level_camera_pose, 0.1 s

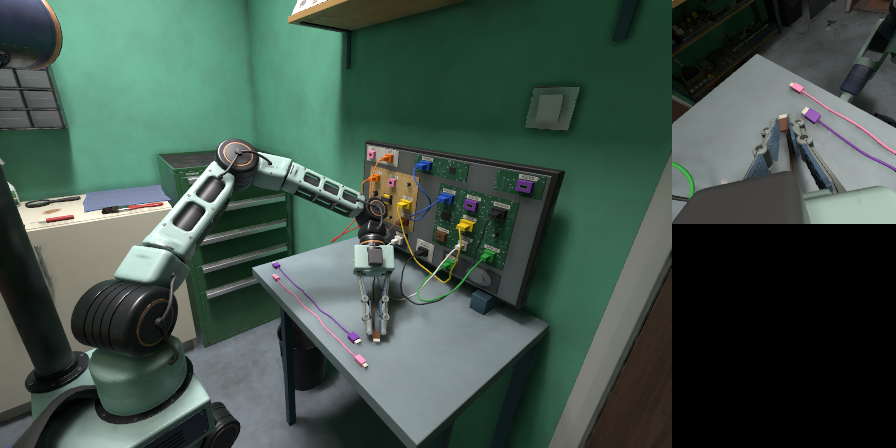R 98 462 553, 0 69 -72, -100 0 0, 17. Base. Camera 488, 1 37 93, 100 -2 0
R524616388500569428400500500017 B500500500

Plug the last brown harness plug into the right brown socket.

R525609392504570428400500495000
